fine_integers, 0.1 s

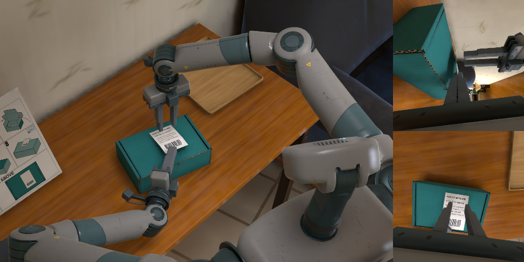R 703 -24 132, 0 0 -100, 1 -100 0, 34. L 618 2 106, 76 -65 -10, 13 -1 99, 0. Base. Camera -269 496 1420, 54 -35 -77, -50 -87 5
70278,-2415,13156,31382,82,-34,3446,61781,158,10570,15203,7733,5929,8,0,0,0

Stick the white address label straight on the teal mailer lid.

71030,-1704,10649,31394,83,24,3446,61598,190,10068,15209,7743,5926,0,-13,8,3
